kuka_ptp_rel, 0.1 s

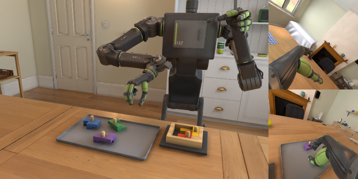R joints 56 41 -83 120 6 -107 125, 482 -196 904, 41 0 -91, 61 -74 27, 27, tips 14 25 124, 24 68 125, 7 68 125, -10 40 66, -21 39 60. L joints 42 13 -17 137 6 -91 104, 506 107 1238, 68 -71 -18, -73 -69 -2, 96, tips 15 12 123, 21 -106 124, 4 -106 125, -13 -107 122, -28 -104 102. Torso joints 447. Camera 1300 -6 1226, -93 -22 -30, -24 97 2

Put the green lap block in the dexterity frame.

R: PTP_REL {A1 -0.18, A2 1.70, A3 1.22, A4 -0.78, A5 3.68, A6 0.04, A7 -0.97}
L: PTP_REL {A1 -0.26, A2 0.05, A3 -0.02, A4 0.05, A5 -0.07, A6 0.22, A7 0.01}
SET_torso({t1 1.2})
